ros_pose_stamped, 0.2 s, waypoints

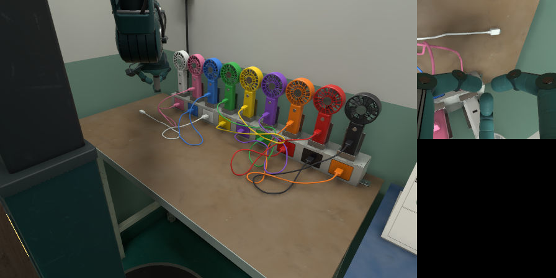R 353 329 133, 26 45 -85, 41 75 52, 15, tips 0 -15 136, 14 8 136, -14 8 136. Base. Camera -181 -419 439, 64 58 -50, 68 -73 1
pose: {position: {x: 0.3531, y: 0.3292, z: 0.1330}, orientation: {x: 0.243, y: 0.932, z: 0.260, w: 0.074}}
gripper: {position: 0.0148}
thumb: {thumb_x: 0.0000, thumb_y: -0.0155, thumb_z: 0.1364}
index: {index_x: 0.0136, index_y: 0.0079, index_z: 0.1363}
middle: {middle_x: -0.0137, middle_y: 0.0079, middle_z: 0.1359}
base: {forward: 0.0000, left: 0.0000, turn_left: 0.000}

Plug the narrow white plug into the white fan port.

pose: {position: {x: 0.3454, y: 0.3497, z: 0.1250}, orientation: {x: 0.126, y: 0.962, z: 0.241, w: 0.035}}
thumb: {thumb_x: 0.0000, thumb_y: -0.0159, thumb_z: 0.1365}
index: {index_x: 0.0135, index_y: 0.0078, index_z: 0.1362}
middle: {middle_x: -0.0137, middle_y: 0.0076, middle_z: 0.1358}
